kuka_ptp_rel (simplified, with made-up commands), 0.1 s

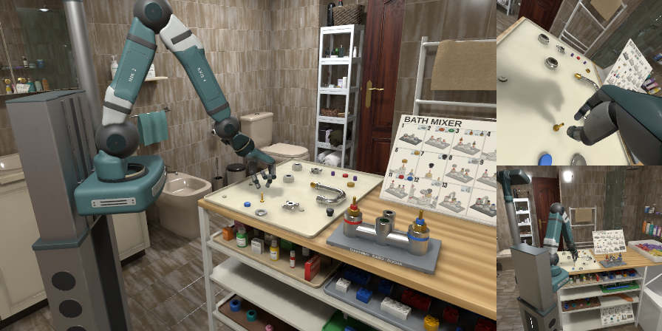R joints -11 16 140 -14 0, 470 99 951, 0 0 -100, 98 20 0, 7, tips 15 31 124, 15 62 125, 6 44 74. Torso joints 671. Base. Camera 358 -923 1359, 6 95 -31, 100 -8 -4

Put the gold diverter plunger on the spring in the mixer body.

PTP_REL {A1 -0.05, A2 0.04, A3 0.12, A4 -0.25, A5 -0.12}
GRIP(7.3)
